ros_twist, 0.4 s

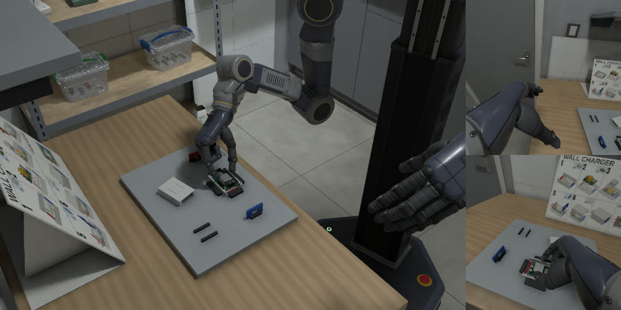R 434 -224 878, 13 46 -88, 96 -28 0, 14, tips 16 27 124, 16 67 125, 6 44 67, -10 42 60, -22 40 54. L 516 184 1122, 12 -65 -75, -99 -10 -7, 96, tips 15 12 123, 21 -106 124, 4 -106 125, -13 -107 122, -28 -104 102. Base. Camera 1041 339 1605, -58 -51 -64, -64 77 -3

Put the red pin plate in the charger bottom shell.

right_twist: {linear: {x: -0.003, y: -0.015, z: 0.021}, angular: {x: 0.00, y: 0.00, z: 0.00}}
right_gripper: {position: 0.033}
right_thumb: {thumb_x: -0.001, thumb_y: -0.038, thumb_z: 0.000}
right_index: {index_x: -0.003, index_y: 0.040, index_z: 0.000}
right_middle: {middle_x: 0.000, middle_y: 0.000, middle_z: 0.004}
right_ring: {ring_x: 0.000, ring_y: -0.001, ring_z: 0.007}
right_little: {little_x: 0.002, little_y: -0.003, little_z: 0.007}
left_twist: {linear: {x: 0.000, y: 0.000, z: 0.000}, angular: {x: 0.00, y: 0.00, z: 0.00}}
left_gripper: {position: 0.096}
left_thumb: {thumb_x: 0.000, thumb_y: 0.000, thumb_z: 0.000}
left_index: {index_x: 0.000, index_y: 0.000, index_z: 0.000}
left_middle: {middle_x: 0.000, middle_y: 0.000, middle_z: 0.000}
left_ring: {ring_x: 0.000, ring_y: 0.000, ring_z: 0.000}
left_little: {little_x: 0.000, little_y: 0.000, little_z: 0.000}
cmd_vel: {linear: {x: 0.000, y: 0.000}, angular: {z: 0.000}}
